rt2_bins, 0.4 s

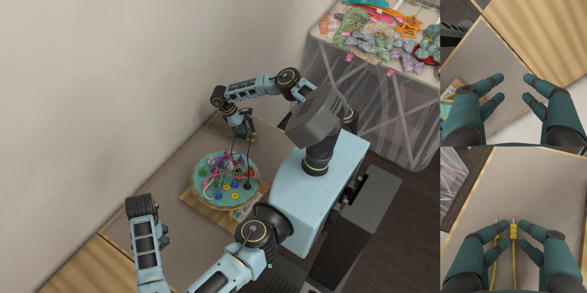R 445 -325 49, -55 -18 -82, -32 95 0, 14, tips 19 -15 131, 19 15 131, -19 16 131, -19 -16 131. L 363 337 230, 0 0 -100, 68 73 0, 30, tips 18 23 131, 19 -23 131, -19 -23 131, -19 23 131. Base. Camera -99 628 1360, 36 -50 -79, -81 -59 0

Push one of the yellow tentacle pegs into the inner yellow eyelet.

0 129 127 120 125 135 125 224 128 128 128 128 128 128 128 128 128 128 128 128 128 128 128 128 128 128 187 128 128 128 128 128 128 128 128 128 128 128 128 128 128 128
